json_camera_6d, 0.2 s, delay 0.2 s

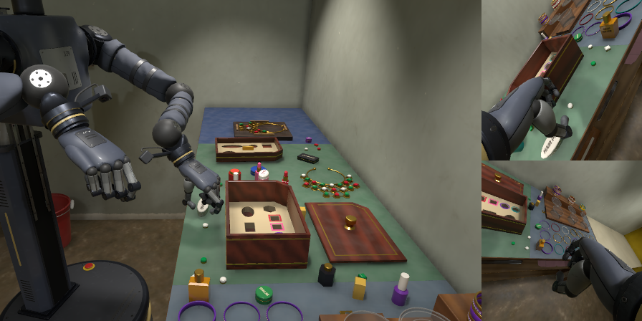R -222 71 605, 2 93 37, 88 15 -44, 16, tips 17 25 106, 17 68 108, 6 44 74, -10 40 66, -21 39 60. L -97 133 883, 3 93 37, -87 -16 46, 29, tips 16 -17 107, 16 -78 108, 6 -44 74, -10 -40 66, -21 -39 60. Base. Camera 1290, 2 -92 -39
{"right": {"position": [-0.222, 0.071, 0.605], "rotation": [0.467, -0.333, 0.819, 0.884, 0.153, -0.442], "gripper": 0.016, "thumb": [0.017, 0.025, 0.106], "index": [0.017, 0.068, 0.108], "middle": [0.006, 0.044, 0.074], "ring": [-0.010, 0.040, 0.066], "little": [-0.021, 0.039, 0.060]}, "left": {"position": [-0.097, 0.133, 0.883], "rotation": [-0.484, 0.340, -0.806, -0.874, -0.158, 0.458], "gripper": 0.029, "thumb": [0.016, -0.017, 0.107], "index": [0.016, -0.078, 0.108], "middle": [0.006, -0.044, 0.074], "ring": [-0.010, -0.040, 0.066], "little": [-0.021, -0.039, 0.060]}, "base": [0.000, 0.000, 0.000]}

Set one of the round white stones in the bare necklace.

{"right": {"position": [-0.222, 0.071, 0.606], "rotation": [0.467, -0.333, 0.819, 0.884, 0.153, -0.442], "gripper": 0.016, "thumb": [0.017, 0.025, 0.106], "index": [0.017, 0.068, 0.107], "middle": [0.006, 0.043, 0.074], "ring": [-0.010, 0.040, 0.066], "little": [-0.021, 0.039, 0.059]}, "left": {"position": [-0.098, 0.159, 0.894], "rotation": [-0.485, 0.340, -0.805, -0.874, -0.159, 0.459], "gripper": 0.029, "thumb": [0.016, -0.017, 0.107], "index": [0.016, -0.078, 0.108], "middle": [0.006, -0.043, 0.074], "ring": [-0.010, -0.040, 0.066], "little": [-0.021, -0.039, 0.059]}, "base": [0.000, 0.000, 0.000]}
